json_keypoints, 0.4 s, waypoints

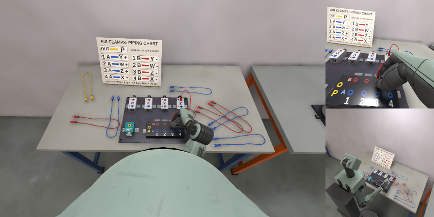R 487 -56 77, 14 47 -87, 96 -27 1, 1, tips 19 41 149, 21 70 150, 8 53 89, -13 48 79. Base. Head 0 56. Camera 101 0 782, 56 0 -83, 0 -100 0
{"arm": {"points": [470.5, -112.7, 181.8, 477.2, -53.3, 77.2, 497.7, -59.0, 77.5], "thumb": [19.4, 40.7, 148.6], "index": [21.4, 69.5, 150.4], "middle": [7.6, 52.5, 89.2], "ring": [-13.4, 48.4, 79.5]}, "base": [0.0, 0.0, 0.000], "head": [0.001, 0.977]}

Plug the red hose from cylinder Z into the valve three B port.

{"arm": {"points": [469.5, -112.6, 179.3, 476.8, -54.4, 74.1, 496.1, -59.8, 74.4], "thumb": [23.4, 76.7, 133.6], "index": [28.4, 34.5, 133.4], "middle": [7.6, 52.6, 82.2], "ring": [-13.4, 48.7, 74.0]}, "base": [-0.5, 0.0, 0.000], "head": [-0.002, 0.977]}
